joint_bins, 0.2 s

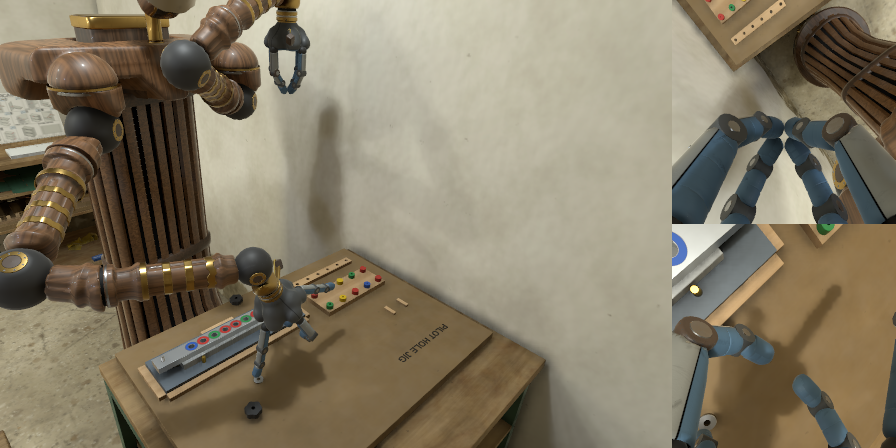R joints 55 71 -101 111 80 -63 63, 626 -112 106, 6 45 -89, 99 -14 0, 34, tips 0 -27 163, 142 0 161, 0 27 163, -143 1 160. L joints -61 107 31 135 -148 -112 -6, 289 252 622, 0 0 -100, 0 -100 0, 10, tips 0 14 179, 14 0 178, 0 -15 179, -14 0 178. Torso joints 416. Base. Camera 1169 -782 867, -49 74 -46, 82 57 4

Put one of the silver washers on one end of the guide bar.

127 140 123 130 127 117 131 45 128 128 128 128 128 128 128 128 128 132 128 134 128 128 128 127 128 127 128 13 128 128 128 128 128 128 128 128 128 128 128 128 126 128 128 128
